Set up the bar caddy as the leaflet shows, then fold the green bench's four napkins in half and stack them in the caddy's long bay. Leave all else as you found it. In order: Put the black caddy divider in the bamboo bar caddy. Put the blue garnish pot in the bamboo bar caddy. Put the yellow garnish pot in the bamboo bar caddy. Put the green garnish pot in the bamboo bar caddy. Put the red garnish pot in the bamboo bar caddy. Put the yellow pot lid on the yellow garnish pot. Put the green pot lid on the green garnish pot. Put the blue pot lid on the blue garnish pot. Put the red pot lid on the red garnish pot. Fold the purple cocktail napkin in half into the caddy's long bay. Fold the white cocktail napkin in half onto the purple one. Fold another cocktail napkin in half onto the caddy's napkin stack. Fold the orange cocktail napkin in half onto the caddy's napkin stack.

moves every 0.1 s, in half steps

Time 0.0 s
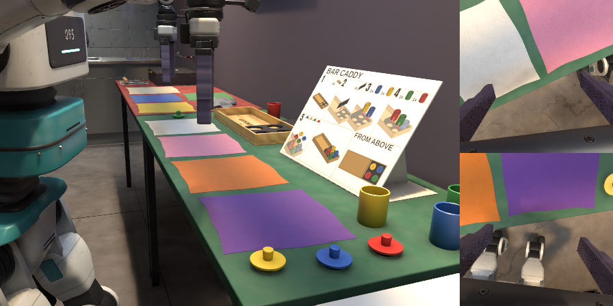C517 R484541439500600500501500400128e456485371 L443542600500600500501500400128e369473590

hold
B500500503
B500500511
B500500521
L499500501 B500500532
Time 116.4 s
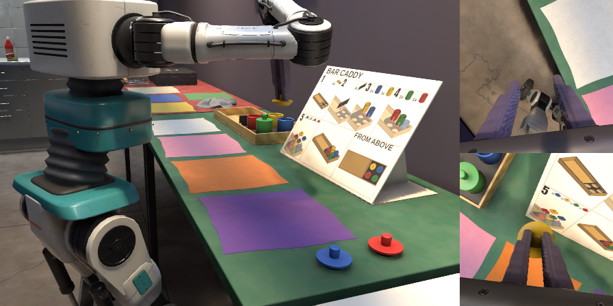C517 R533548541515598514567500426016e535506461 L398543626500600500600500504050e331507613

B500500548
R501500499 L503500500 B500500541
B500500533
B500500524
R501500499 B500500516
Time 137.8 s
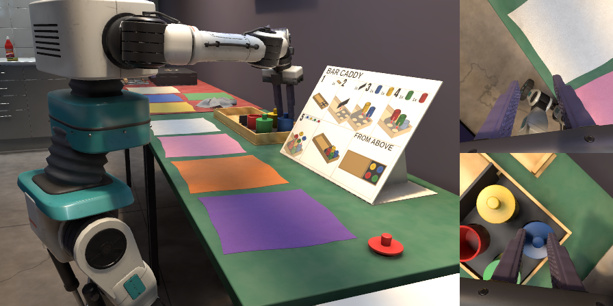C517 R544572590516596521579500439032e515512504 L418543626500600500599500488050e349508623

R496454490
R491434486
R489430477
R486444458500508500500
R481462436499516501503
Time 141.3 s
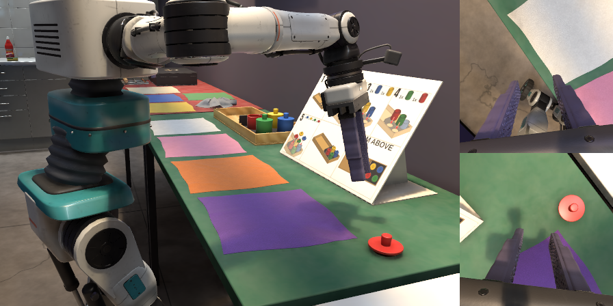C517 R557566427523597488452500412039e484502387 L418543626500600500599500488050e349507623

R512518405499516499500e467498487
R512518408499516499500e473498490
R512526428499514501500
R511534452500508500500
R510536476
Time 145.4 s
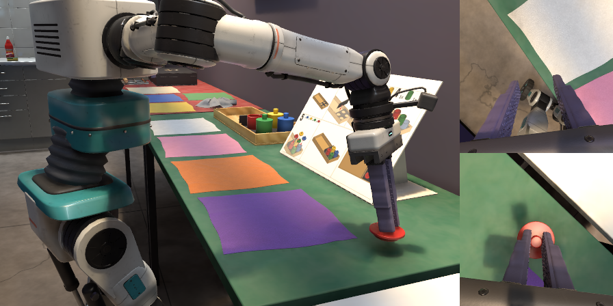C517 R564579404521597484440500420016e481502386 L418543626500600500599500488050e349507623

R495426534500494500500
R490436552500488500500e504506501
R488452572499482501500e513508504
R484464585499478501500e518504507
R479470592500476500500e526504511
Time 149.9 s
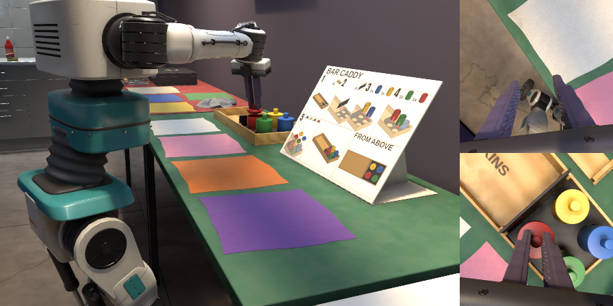C517 R518567603514597522585499448016e506509514 L418543626500600500599500488050e350508623

hold
R501502499
R503506497
R503508497
R501510499
R500512500
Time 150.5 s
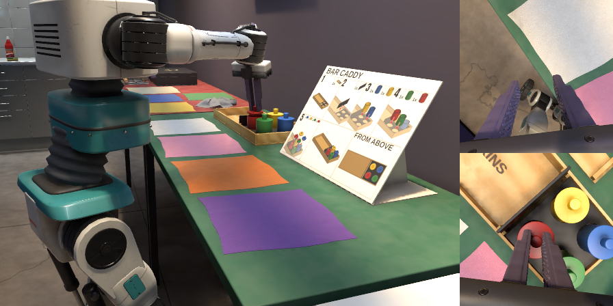C517 R519569603514597522585499448016e507510514 L418543626500600500599500488050e350508623

R500512500
R500512500
R500510500
R500506500
R500504500
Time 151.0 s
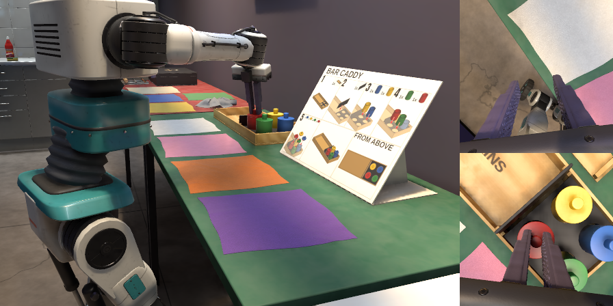C517 R519571603514597522585499448016e507512513 L418543626500600500599500488050e350508623

hold
hold
hold
R500500500500500500516
hold
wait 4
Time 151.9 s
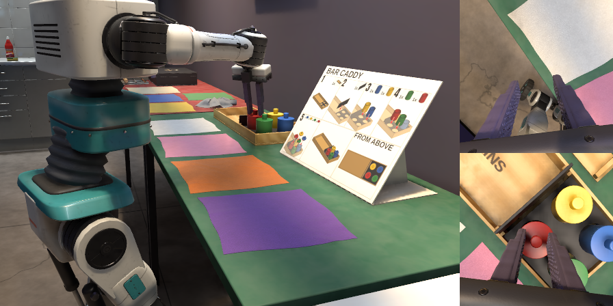C517 R519572603514597522585499448032e507512513 L418543626500600500599500488050e350508623

hold
hold
R497480497e501500499 L510502490500508500500e504490501
R493458493e507484493 L521502481500516500500e513486504
R494442489 L530502473500524500500e524490507
R496436484 L535504467500530500500e531492508
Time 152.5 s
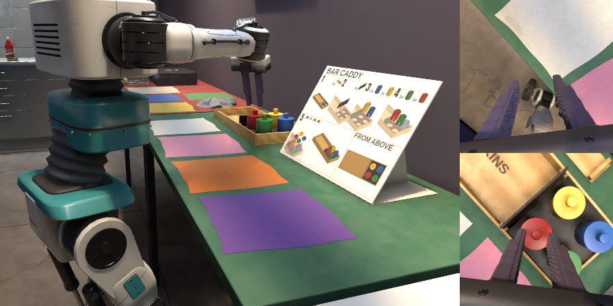C517 R518562601514597522585499448032e508509512 L423544621500600500597500474050e352506624

R496442479500508503500 L538504464500532500500e534488508
R497458472499516504503 L539504463500534500500e537488508
R503476466497522506500 L541504462499534499500e538488507
R505488460497528506505 L541506462499534499500e540486505
R508496458497530506500 L542506463499534499500e541482504
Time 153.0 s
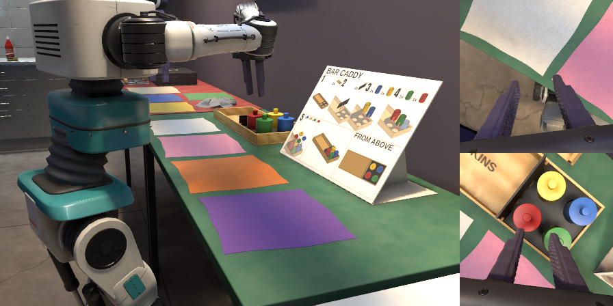C517 R518553592514597518574502432037e512504508 L434545611500600500583500445050e363502626

R508498458497530506500 L541504462500534500503e541482504
R507498459497530506500 L539504463500534500500e545488503
R505498458499530507504 L539506463499534499500
R505498458497530509500 L542506463499534499500
R508498458496530507500 L542504463501534499500
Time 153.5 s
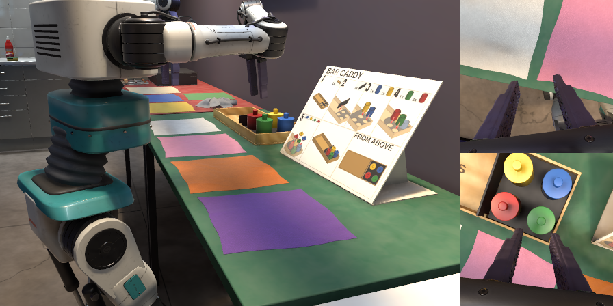C517 R520553582513598513554504416041e518505500 L444546602500600500563500423051e376500627

R508498458497528506500 L541504462501534499500
R505498458497528506504 L541504462499534499500
R505498458497530506500 L542504463499534499500e548486491
R507498459497530506500e514494472 L541506464500534500500e544476490
R508498458497530509500e515484467 L539504463500534500500e545482488
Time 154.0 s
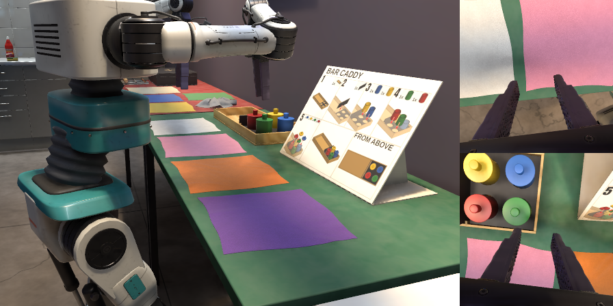C517 R522552569510599507525504403045e522505493 L456548590499600500532500405053e390497625

R505496458497530509504e515480465 L541504462499532499500
R505496458497530506500e513486470 L541506462499532499500
R507498459497528506503e511488472 L541506462501534499503
R507498459497528506500e511492469 L542504463501534499500
R507496459497530506500e511488463 L542504463499534499500
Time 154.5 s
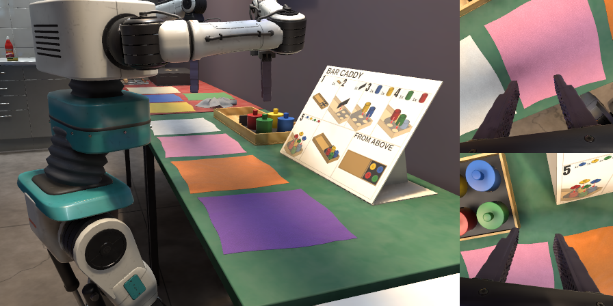C517 R524551557506600503496503400052e526502484 L468549580500600500500500400053e405496620

R504498459499530507500e511492463 L539506463499534499500
R505496460499530507503 L538506464500534500500
R505496463497526506500 L535504467501530499500
R504498470497520506500e506496475 L530504473501524499500
R501498479499516504500e504494479 L523502480499518499500
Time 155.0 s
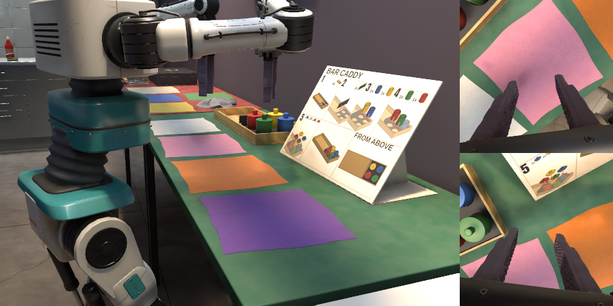C517 R525551548500600501472501404055e528500475 L477550571500600500472500404056e416496614

R501498484499512501500e501494490 L517502486499514499500
R501500490499506501500
L501500499
hold
hold
hold
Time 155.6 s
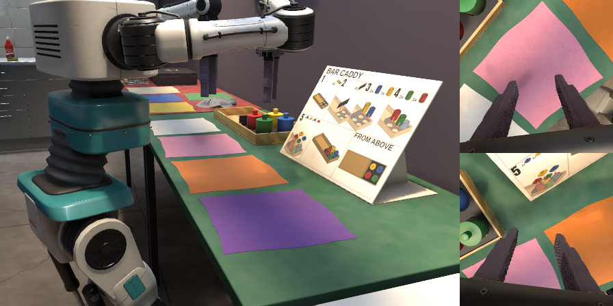C517 R525550546500600500468500405055e529500473 L479550570500600500468500405056e418497613

B500500495
B500500487
B500500477
L501500499 B500500467
R501500499 B500500458
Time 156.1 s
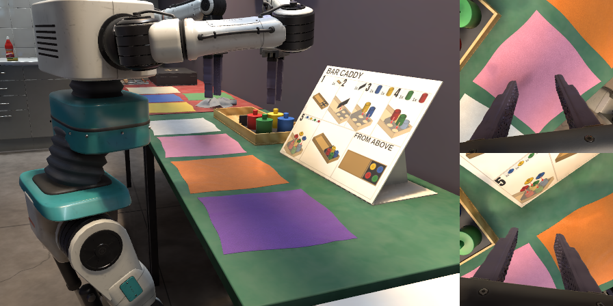C517 R528550540500600500464500407055e527500465 L482550566500600500463500407056e426497611

L501500499 B500500450
B500500443
L500500497 B500500436
R500500497 B500500431
B500500426
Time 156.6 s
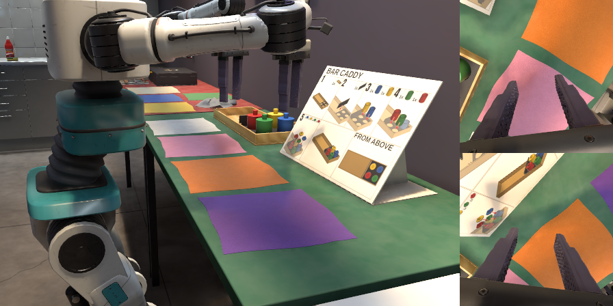C517 R534550512500600500445500417055e517500437 L496550547500600500444500417056e452497603

B500500423
B500500421
B500500421
B500500421
L500500500500502500500 B500500423
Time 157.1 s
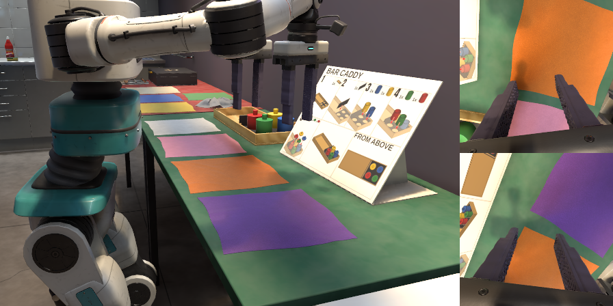C517 R533551473500600501422500437055e494500406 L507550517500600500422500437056e482497584

B500500425
L500500500500500500500 B500500429
B500500435
B500500441
B500500447
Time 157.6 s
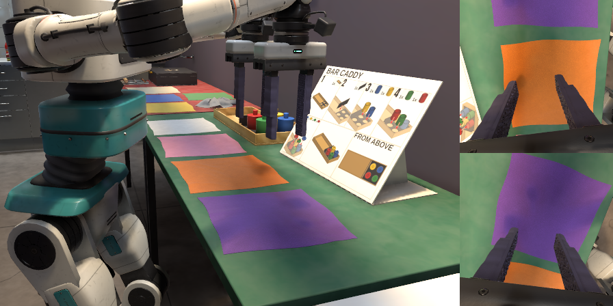C517 R521550436500600501407500462055e468500386 L509550487500600500407500463056e502497560

R501500501 B500500455
B500500464
R500500503 B500500473
L500500503 B500500483
R501500501 B500500493
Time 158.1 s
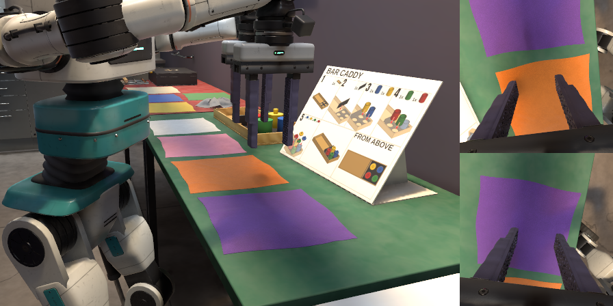C517 R513551422500600501403500474055e453500379 L507550473500600500403500475056e510497548

hold
R501500501 L501500501
hold
hold
R507516493 L501516490
